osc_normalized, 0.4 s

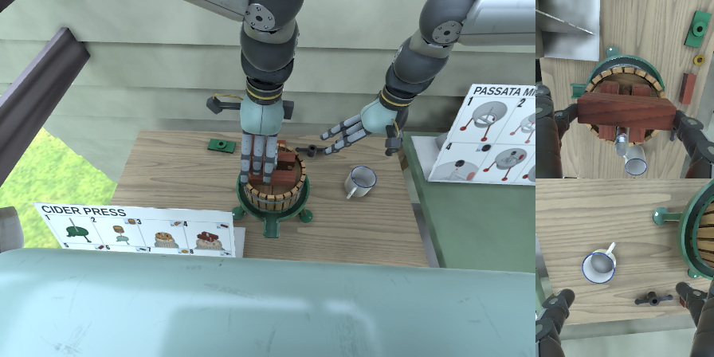R 466 -226 235, -8 3 -100, 1 100 3, 117, tips 0 -68 145, 23 99 132, 0 66 147, -23 103 129. L 413 37 297, -2 10 -99, 100 0 -2, 102, tips 0 62 145, 23 -87 141, 0 -58 148, -23 -78 145. Base. Camera 120 2 697, 48 2 -88, 5 -100 0

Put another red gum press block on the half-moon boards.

[0.000, -0.002, 0.000, 0.000, 0.000, 0.000, -0.86, 0.000, 0.000, 0.000, 0.000, 0.000, 0.000, 0.000, 0.000, 0.000, 0.000, 0.000, 0.000, -0.007, -0.057, -0.144, 0.016, -0.012, 0.014, -0.38, 0.000, 0.000, 0.000, 0.000, 0.000, 0.000, 0.000, 0.000, 0.000, 0.000, 0.000, 0.000, 0.000, 0.000, 0.000]
